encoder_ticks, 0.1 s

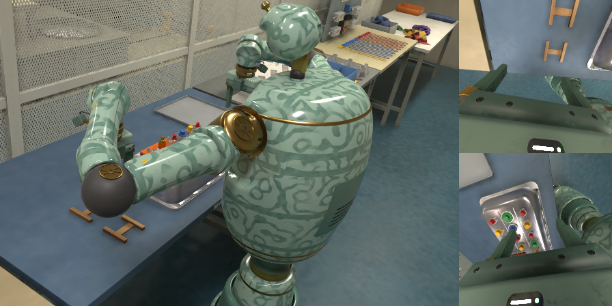R joints 93 54 -76 130 -127 124 117, 357 -210 233, 0 0 -100, -100 -10 0, 80. L joints 136 94 -122 136 136 -121 85, 294 383 211, 0 0 -100, 0 -100 0, 110. Torso joints 369. Base. Camera -458 963 839, 50 -72 -48, -76 -63 15
3111,2665,1179,3525,609,3461,3380,80,3591,3122,665,3597,3593,668,3010,110,369,0,0,2048

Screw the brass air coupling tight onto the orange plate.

done
